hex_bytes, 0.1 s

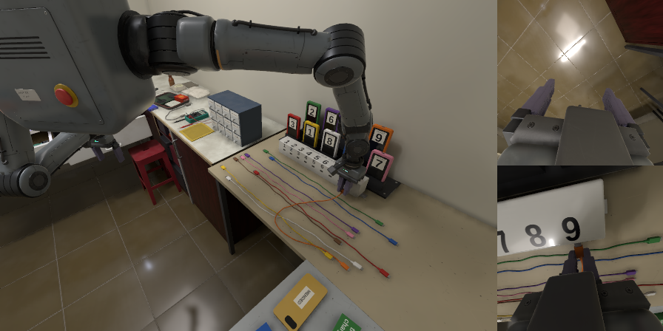R 329 627 621, -1 100 0, 62 0 -78, 15. L -662 587 840, 0 100 0, 98 0 -19, 94. Base. Camera 672, -3 62 78, 100 5 0

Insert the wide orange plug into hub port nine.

827801802800800800FEB800800800800800800000800800800
